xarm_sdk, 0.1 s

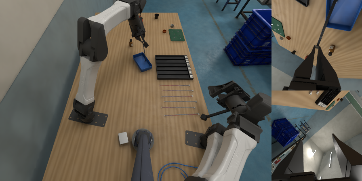R 275 -303 110, 94 9 -32, 10 85 51, 75. L 554 107 131, 50 -14 -85, -33 88 -33, 9. Camera -94 14 629, 50 10 -86, 20 -98 0
right.set_servo_cartesian([275.2, -303.1, 109.8, 122.0, 52.7, 121.6])
right.set_gripper_position(850)
left.set_servo_cartesian([553.8, 107.3, 131.4, -158.6, 23.6, -150.7])
left.set_gripper_position(102)

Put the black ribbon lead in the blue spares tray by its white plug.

right.set_servo_cartesian([275.2, -303.2, 109.7, 122.0, 52.7, 121.5])
left.set_servo_cartesian([543.9, 106.0, 108.3, -160.6, 20.6, -153.2])
left.set_gripper_position(62)
